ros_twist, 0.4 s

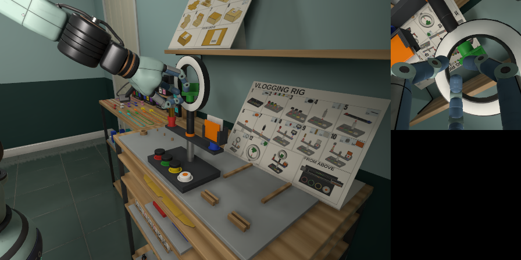R 446 52 1087, 81 33 -49, 27 54 80, 22, tips 0 -19 147, 16 10 146, -16 10 147. Base. Camera 306 -504 1195, 30 89 -35, 95 -32 1

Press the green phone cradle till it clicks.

twist: {linear: {x: 0.036, y: -0.003, z: -0.031}, angular: {x: 0.72, y: 0.25, z: -0.60}}
gripper: {position: 0.022}
thumb: {thumb_x: 0.000, thumb_y: 0.000, thumb_z: 0.000}
index: {index_x: 0.000, index_y: 0.000, index_z: 0.000}
middle: {middle_x: 0.000, middle_y: 0.000, middle_z: 0.000}
cmd_vel: {linear: {x: 0.000, y: 0.000}, angular: {z: 0.000}}
